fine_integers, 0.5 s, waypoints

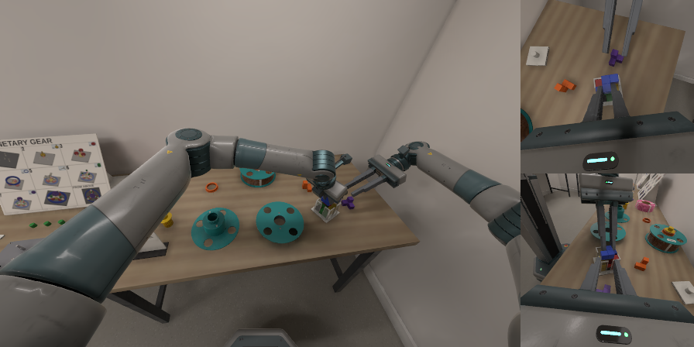R 605 -356 111, -23 84 -50, 96 26 0, 30. L 579 -268 88, 29 -40 -87, -81 -59 0, 19. Base. Head 0 41. Camera 140 -3 607, 75 0 -66, 0 -100 0
60452,-35613,11143,-13311,-17401,-7642,2974,57917,-26826,8793,25242,-12867,6719,1874,0,0,0,11,7207

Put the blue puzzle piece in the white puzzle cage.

60452,-35601,11146,-13312,-17400,-7641,2974,57924,-26908,7277,25237,-12859,6719,1283,-1,1,-2,-7,7205
